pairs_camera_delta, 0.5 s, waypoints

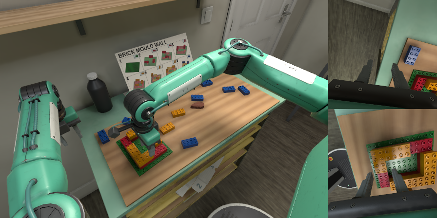R -59 140 590, 3 72 69, -60 -54 59, 44. L -342 110 609, 4 71 70, 79 -46 42, 44. Camera 600, -4 -72 -70

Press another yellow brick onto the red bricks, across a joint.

R: position x=+39 y=-63 z=+64 rotation rx=+0.0 ry=+1.6 rz=+1.1 | L: position x=+0 y=+0 z=+0 rotation rx=-0.1 ry=-0.1 rz=+0.1
